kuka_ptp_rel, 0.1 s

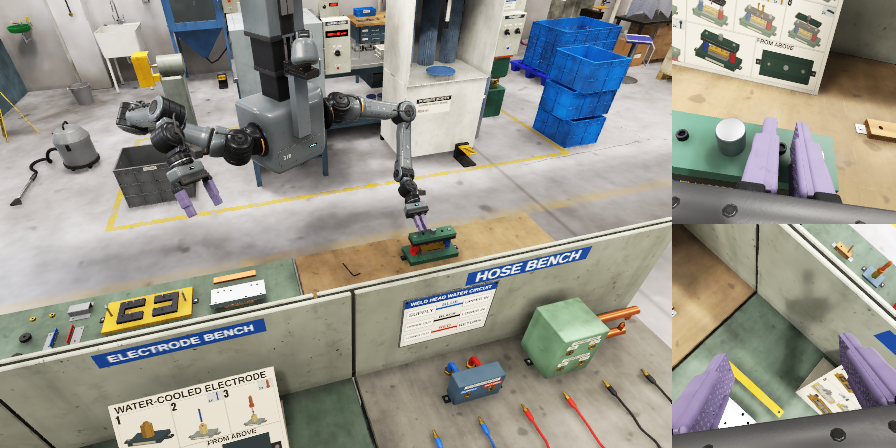R joints 60 135 -30 127 -64 32 -92, 301 -520 1444, 59 -1 -81, 34 -90 26, 94. L joints 62 68 -120 103 31 -7 -110, 510 297 1000, 79 -44 -42, -49 -87 0, 15. Torso joints 588. Base. Camera 1206 -856 2072, -58 53 -62, 69 72 -3

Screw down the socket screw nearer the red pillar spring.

R: PTP_REL {A1 0.04, A2 -0.03, A3 -0.06, A4 0.05, A5 0.02, A6 -0.06, A7 0.02}
L: PTP_REL {A1 5.53, A2 -0.09, A3 0.19, A4 1.58, A5 -12.42, A6 -2.77, A7 4.72}
